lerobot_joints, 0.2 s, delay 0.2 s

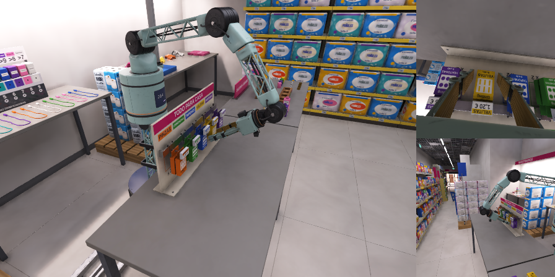R joints 16 74 70 -13 93 -8, 653 -257 967, -85 0 -52, -1 -100 2, 75. Torso joints 340. Base. Camera 1068 -1280 1574, -36 79 -50, 91 41 -1
{"j1.pos": 15.8, "j2.pos": 74.4, "j3.pos": 70.1, "j4.pos": -13.4, "j5.pos": 93.1, "j6.pos": -7.7, "grip.pos": 43, "t1.pos": 340.0, "forward.pos": 0.0, "left.pos": 0.0, "turn_left.pos": 0.0}

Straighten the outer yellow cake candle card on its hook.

{"j1.pos": 15.8, "j2.pos": 74.4, "j3.pos": 70.1, "j4.pos": -13.4, "j5.pos": 93.2, "j6.pos": -7.5, "grip.pos": 30, "t1.pos": 340.0, "forward.pos": 0.0, "left.pos": 0.0, "turn_left.pos": 0.0}
